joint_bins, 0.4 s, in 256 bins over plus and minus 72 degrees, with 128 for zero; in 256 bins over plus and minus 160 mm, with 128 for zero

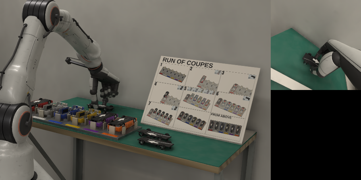R joints -41 26 91 -23 30 15, 598 467 12, 1 1 -100, 86 50 1, 25, tips 21 34 176, 22 100 178, 9 61 101, -14 57 90, -30 56 81. Torso joints 346. Base. Camera -260 -1224 497, 51 83 -21, 86 -51 5

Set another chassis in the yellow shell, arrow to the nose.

128 127 127 128 130 127 18 128 129 128 128 126 127 128 128 124 128 129 123 128 129 125 128 128 128 128
